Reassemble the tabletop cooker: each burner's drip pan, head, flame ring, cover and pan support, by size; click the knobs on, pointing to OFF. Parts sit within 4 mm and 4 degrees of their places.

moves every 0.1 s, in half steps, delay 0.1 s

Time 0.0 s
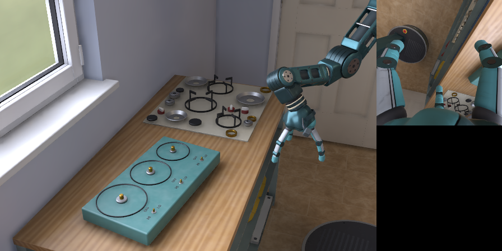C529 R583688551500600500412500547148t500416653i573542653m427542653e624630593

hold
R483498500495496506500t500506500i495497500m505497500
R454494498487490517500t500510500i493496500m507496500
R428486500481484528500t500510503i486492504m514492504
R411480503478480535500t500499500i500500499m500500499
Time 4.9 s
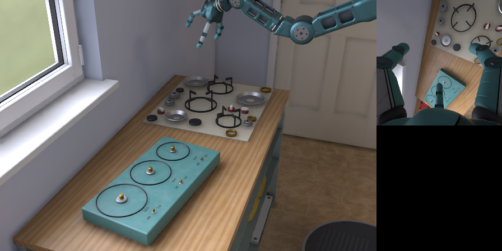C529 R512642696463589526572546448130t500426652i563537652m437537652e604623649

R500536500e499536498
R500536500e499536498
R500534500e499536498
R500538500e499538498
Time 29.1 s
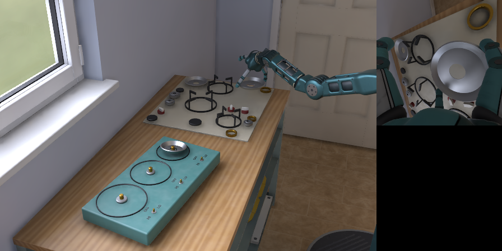C529 R571711767476583551535556425148t500403645i579545648m421545648e632686674

R500422520
R501442514
R500462510
R501484504
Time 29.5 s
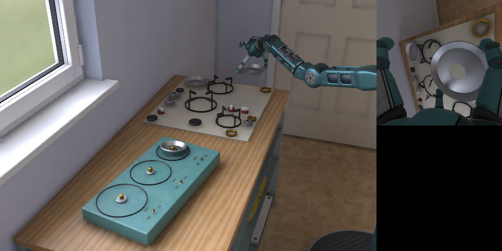C529 R571698770476583551535556425148t500403645i579545648m421545648e631677678

hold
hold
R499498498
hold
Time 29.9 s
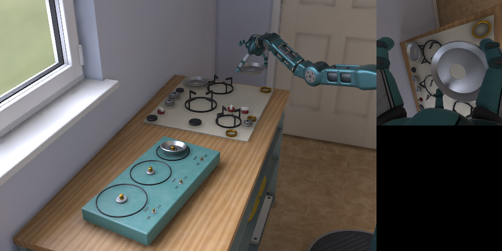C529 R571697770476583551535556425148t500403645i579545648m421545648e631677678

R500498500
R500504500
R500516500e500516500
R502534499e500534500
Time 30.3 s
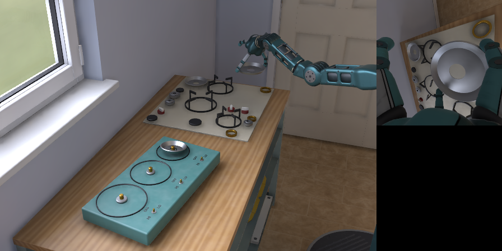C529 R571699770476583551535556425148t500403645i579545648m421545648e631678678

R502546499e500542500
R500544500e500540500
R500540500e500538500
R500534500e500536500
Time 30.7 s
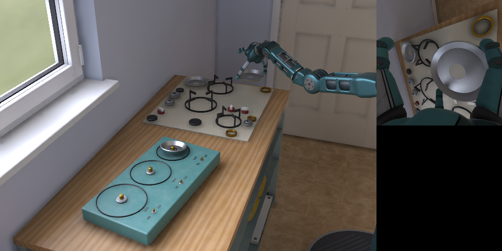C529 R571709770476583551535556425148t500403645i579545648m421545648e631687678

R500524500e500532503
R500510500
hold
hold
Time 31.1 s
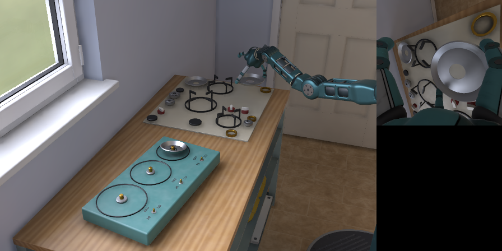C529 R571712771476583551535556425148t500403645i579545648m421545648e631691678

hold
hold
B500500501
B499500506
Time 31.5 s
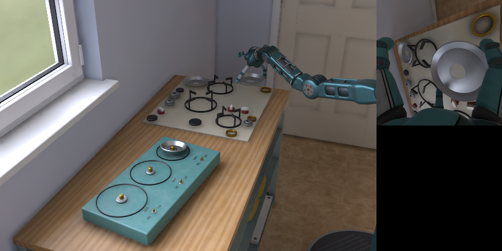C529 R571712770476583551535556425148t500403645i579545648m421545648e631691678

B496500516
B494500527
R499496496 B493500539
R496498495 B491500548
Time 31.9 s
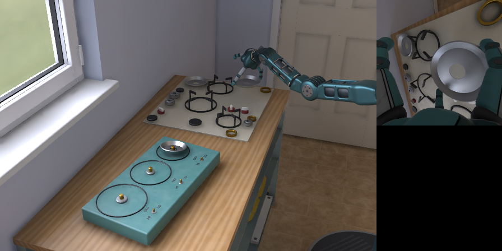C529 R561712760473583549540556427148t500403645i579545648m421545648e627691672

R498500497 B489499556
R500498497 B487499565
R500496497500498500500 B485499572
R500498497 B484499578
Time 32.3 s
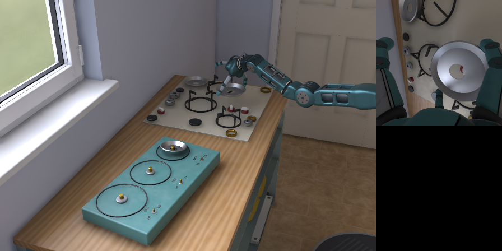C529 R537712730465583543552556435148t500403645i579545648m421545648e617691655

B484499584
B483498587
R499498498 B482498587
B482498587
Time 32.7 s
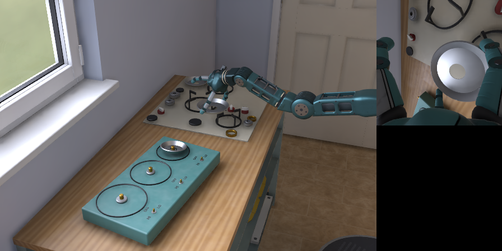C529 R513712684456583534566556450148t500403645i579545648m421545648e609692630

B483498586
B483498582
B484498577
B485498571
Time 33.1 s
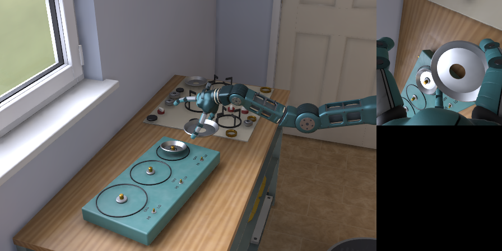C529 R501712634449583522576556467148t500403645i579545648m421545648e607691604

R501500502 B487499563
R502500503 B488499555
R501500504 B490499546
B492499536
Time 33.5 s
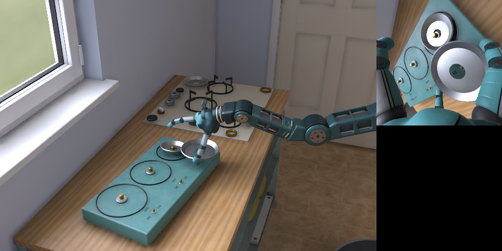C529 R501712597446583514580556480148t500403645i579545648m421545648e610692585

R500498503 B495499525
B497499514
R499500506 B500499505
B507499503
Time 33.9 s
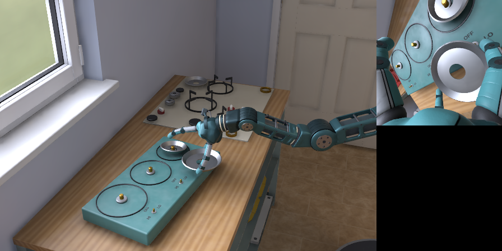C529 R501712586445583511581556484148t500403645i579545648m421545648e611692580

B519499506
B531500511
B542500516
B550500519
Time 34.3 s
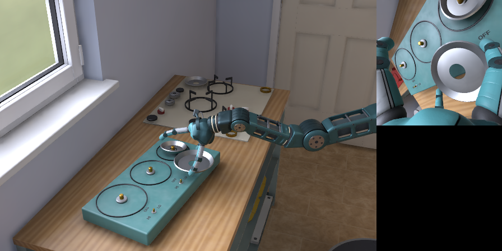C529 R489712581444583508582556487148t500403645i579545648m421545648e598692578

B556500523
R500498497 B561501527
B564501529
B564501527
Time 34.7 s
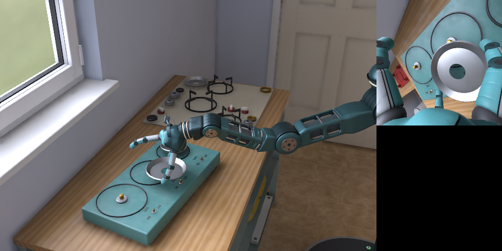C529 R463712567444583504583556493148t500403645i579545648m421545648e573691573

B561501526
B556501525
B550501522
B541500518
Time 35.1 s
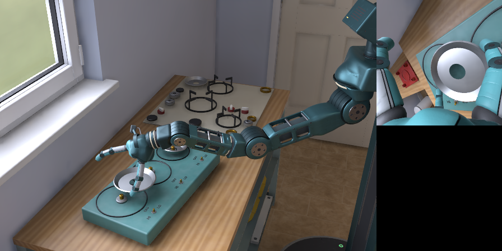C529 R439712552444583500583556499148t500403645i579545648m421545648e549691567

R504496502 B531500513
B519500509
hold
hold
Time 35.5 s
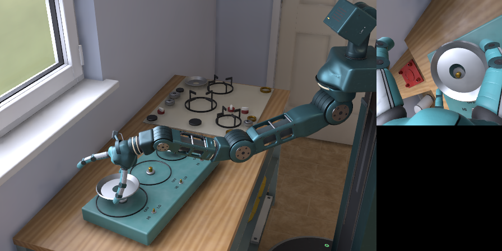C529 R431713546444583499583556502148t500403645i579545648m421545648e540692564

hold
hold
hold
hold
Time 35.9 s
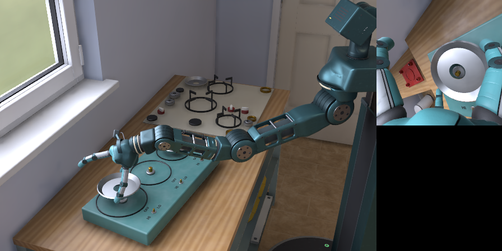C529 R431712547444583499583556502148t500403645i579545648m421545648e540692564

hold
hold
R509506486
R516514474
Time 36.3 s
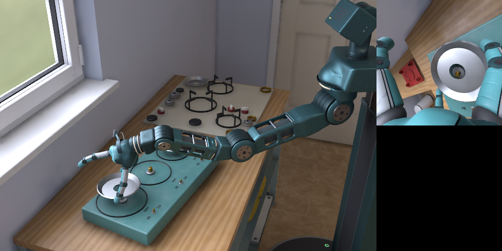C529 R432713546444583499583556502148t500403645i579545648m422545648e541693563

R513520481
R504518495
R500520500
R500520500
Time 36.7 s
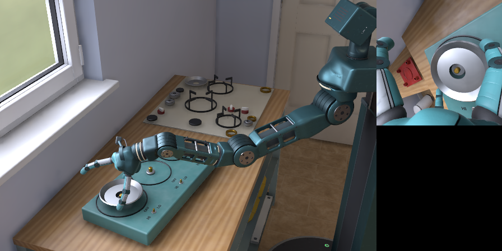C529 R434717543444583499583556502148t500403645i579545648m421545648e542696562

R500522500
R500520500
R501512502
hold
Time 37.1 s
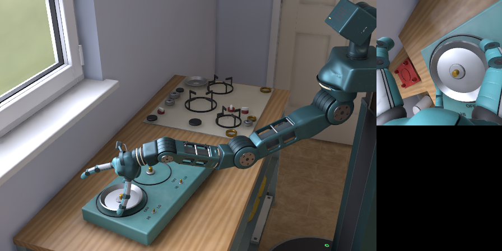C529 R434721543444583499583556502148t500403645i579545648m421545648e543697562

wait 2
Ri494497503m506497503
Ri498499501m502499501
R500496500i501500500m499500500
Rt500498499i501501499m499501499
Rt500497498i502501498m498501498
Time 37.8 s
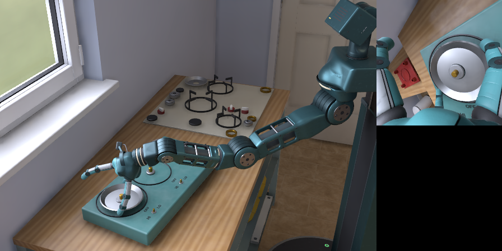C529 R434721544444583499583556502148t500403645i580546648m420546648e543697562

R502496499t500496497i502501498m498501498
R502486499t500499498
R500480500t500501500i503502498m497502498
R500486500t500501501i503502498m497502498
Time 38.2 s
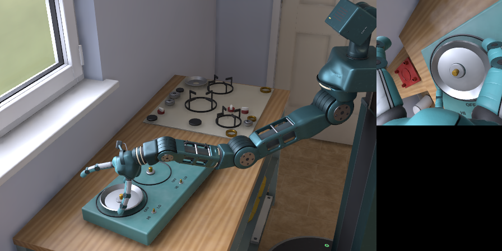C529 R434719543444583498583556502148t500400642i582547646m418547646e542696562

Ri503502498m497502498
R500498500
hold
hold
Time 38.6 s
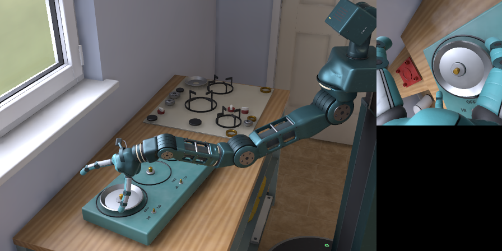C529 R434718543444583499583556502148t500401643i585549644m415549644e542696562

hold
R512496465500494503500t500506505i496498504m504497504
R523490429499490506500t500512508i491495507m509495507
R529488413500488507500t500513508i489494508m510494508
R529486410499488508500t500503501i495497502m505497502
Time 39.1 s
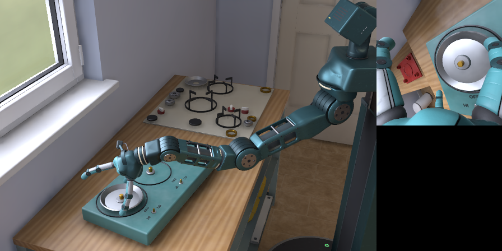C529 R437716533442581495581558506148t500409649i580546648m420546648e545699557

R530486412499488508500t500498498i498499501m502499501
R530486415500488507500t500499500i498499501m502499501
R528486416499488506500t500502502
R526486420499488506500t500503502i500500501m501500500
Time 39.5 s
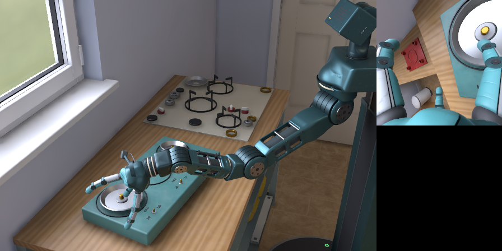C529 R443713514438578490577563513148t500411650i575543651m425544651e549700549

R520490439499492506500t500507502i492496503m508495503
R512494462498494504500t500502501i499499501m501500501
R506498484
hold
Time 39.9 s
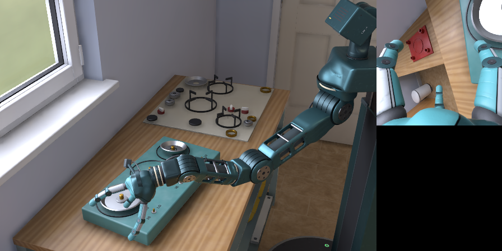C529 R447711502436575485574566517148t500416652i572541653m428542653e551699545

hold
hold
B499500498
B499500493
B498500487
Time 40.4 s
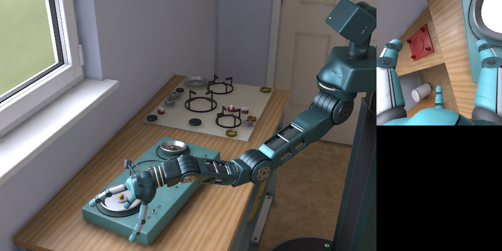C529 R447711502436576485574566516148t500414652i573542652m426543652e551699545

B496500481
B495500476
R501498502 B494500471
B493500466
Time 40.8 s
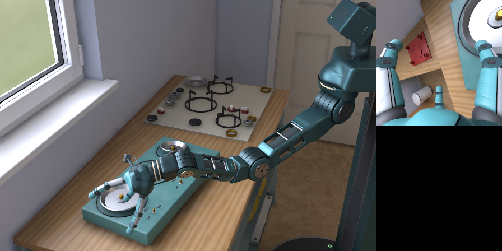C529 R444711514435575489575566512148t500414652i573542652m426543652e551699552

R500500503 B492500461
B491500457
B490500453
B490501448
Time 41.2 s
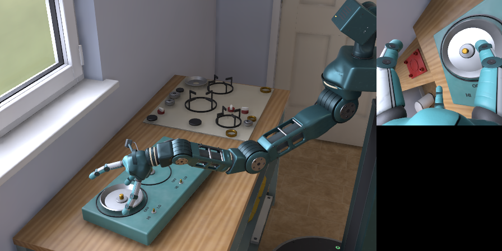C529 R440711539435576497575566503148t500414652i573542652m426543652e551699563

B489501444
R500500503 B488501441
B487501438
B486501433
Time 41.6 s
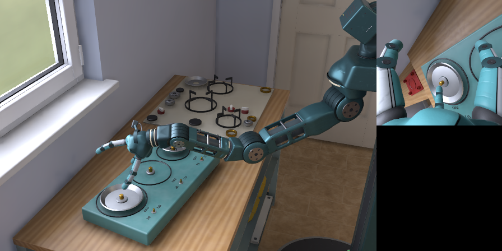C529 R440711574435576509575566489148t500414652i573542652m426543652e554699580

B485501430
B485501427
B485501424
R501500502500502500500 B484501422
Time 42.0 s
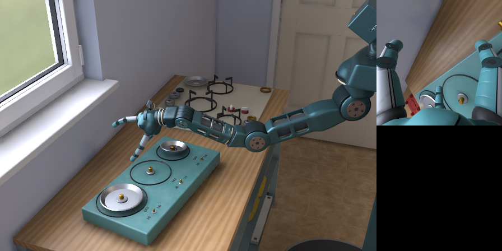C529 R449711617438576523571566474148t500414652i573542652m426543652e561699598

B483501420
B483501418
B483502416
B483502415
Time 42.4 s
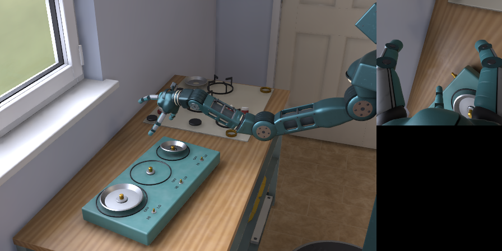C529 R470711662446576537562566457148t500414652i573542652m426543652e574699616

B483502415
B483502415
B482502416
B482502416
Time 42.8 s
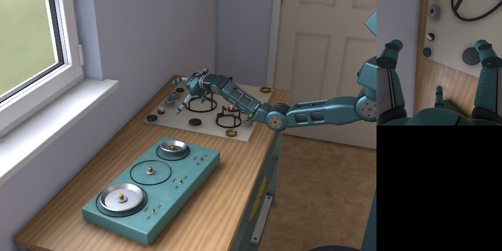C529 R504711703458576550548565442148t500414652i573542652m426543652e592699632

B483502416
B483502418
B483502420
B484502421
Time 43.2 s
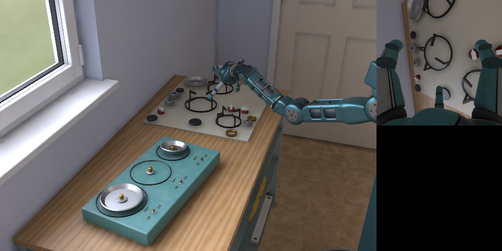C529 R546711733472576559532565431148t500414652i573542652m426543652e613699641

B484502422
B484502424
B485502428
B486502430
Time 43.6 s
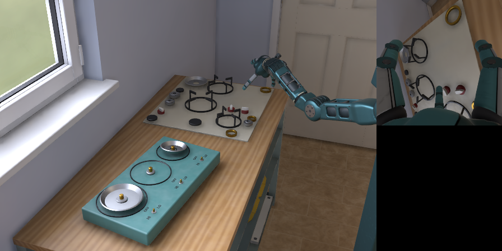C529 R592711751487576564514565426148t500414652i573542652m426543652e634699645

R498500501 B486501433
R498500501 B487501435
B488501438
B488501441
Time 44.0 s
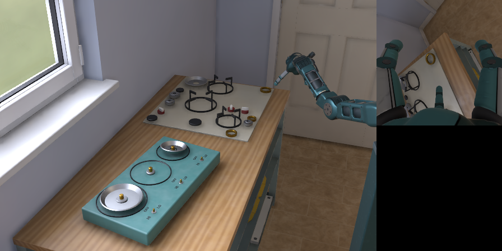C529 R633711756501576566499566424148t500414652i573542652m426543652e652699645

B489501446
R499500498 B490501451
R497500500 B491501455
B492501459
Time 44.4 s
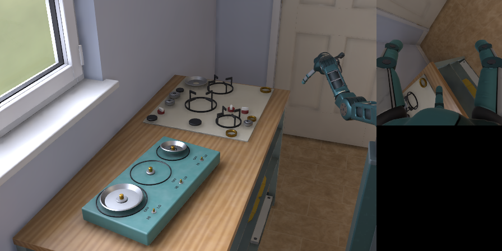C529 R665711755511576565486566426148t500414652i573542652m426543652e666699642

B493501464
B494501469
B495501474
R498500501 B496501478
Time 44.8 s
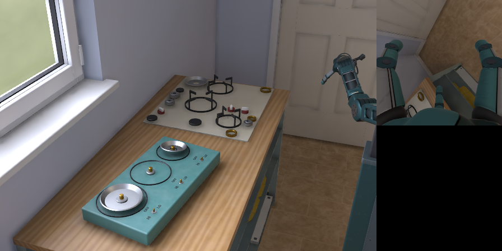C529 R686711751518576563479566428148t500414652i573542652m426543652e674699639

B497501483
R497500500500498500500 B498501488
R497500500 B499501494
B502501500
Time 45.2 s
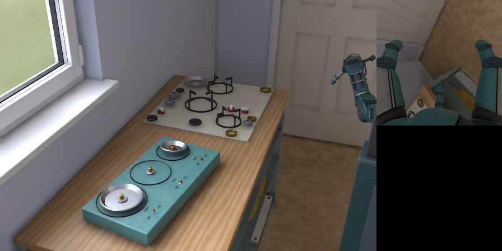C529 R694711749520576562476566428148t500414652i573542652m426543652e677699638

B507501506
B514501513
B522501519
B530501524
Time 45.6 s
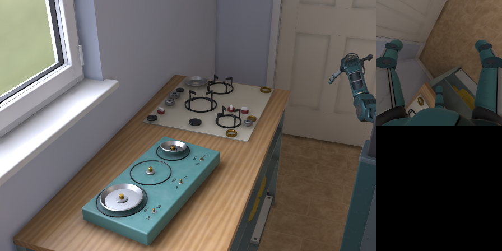C529 R687710753518575563479566428148t500414652i573542652m426543652e675699643

R500504503 B536501528
B542502535
B548502543
R497502502 B553502548
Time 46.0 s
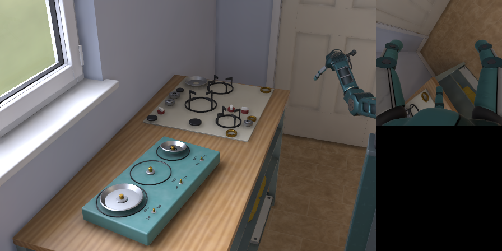C529 R669711770510575565488566426148t500414652i573542652m426543652e670699660

B558502553
B562503558
R498500501 B565503563
B567504565
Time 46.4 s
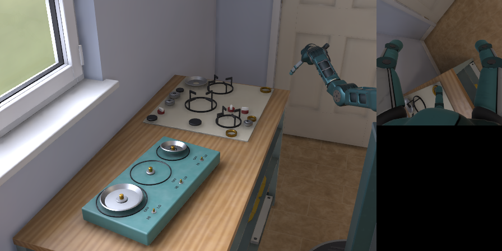C529 R639711791498576566501566424148t500414652i573542652m426543652e658699684

B569504568
B570504568
B569504568
B568504568
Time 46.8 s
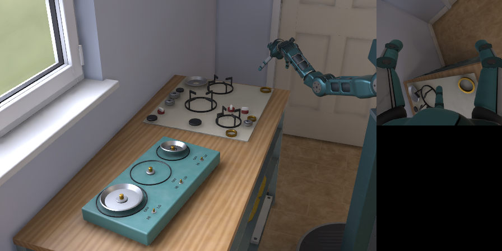C529 R598711808484576564517565426148t500414652i573542652m426543652e640699707

B567504567
B564504564
R499500498 B561503561
B557503557
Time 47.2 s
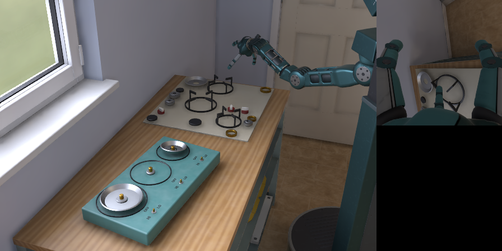C529 R556711815472576559532565432148t500414652i573542652m426543652e618699725

B553503553
B547502547
B541502540
B534502534
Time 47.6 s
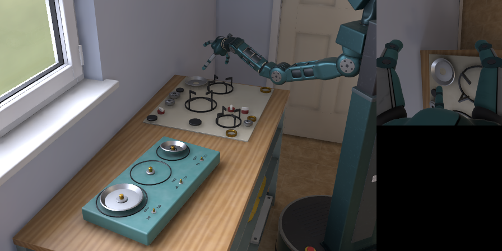C529 R523711815463576554543565438148t500414652i573542652m426543652e600699735

R502496499 B527501526
R503496500 B521501518
B514501512
R503498500
